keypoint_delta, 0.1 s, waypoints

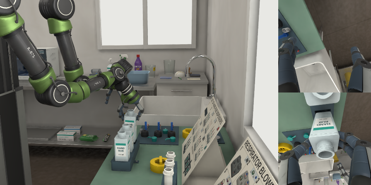R -50 420 1424, -2 94 33, -99 -6 13, 53, tips 0 -35 145, 12 35 147, -12 35 146. L -147 427 1746, 0 100 0, -82 0 57, 126, tips 0 75 145, 12 -74 147, -12 -74 147. Base. Camera 592, 0 20 98, 100 2 0

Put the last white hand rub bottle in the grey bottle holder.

R500508496488499501517502498t500514497i500488498m500488498 L500500500
